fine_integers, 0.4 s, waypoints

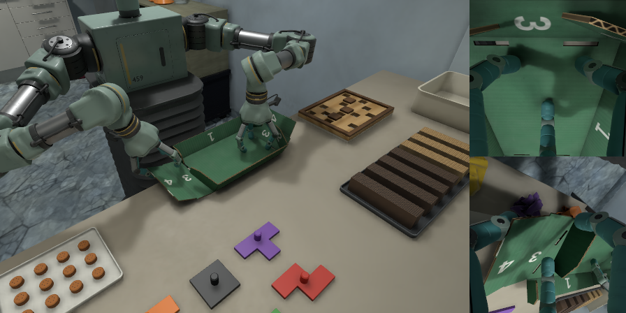R 380 -107 857, -4 43 -90, -8 90 43, 69, tips 0 -44 147, 36 21 147, -36 21 146. L 436 170 838, -1 0 -100, 82 57 0, 68, tips 0 42 147, 37 -21 147, -36 -21 146. Base. Camera 1007 -313 1364, -64 46 -61, 59 81 -1
37974,-10682,85668,1276,-30420,-6891,6931,0,-4438,14657,3599,2100,14663,-3626,2104,14640,43625,17004,83753,-14493,-27810,22,6794,0,4219,14688,3669,-2088,14670,-3600,-2065,14633,0,0,0

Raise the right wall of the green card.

40315,-6722,91403,1244,-30211,-7223,6683,0,-4186,14631,3604,2113,14656,-3640,2103,14634,43561,17084,82680,-14512,-27873,31,6829,0,4190,14674,3629,-1895,14778,-3734,-2417,14748,28,63,7
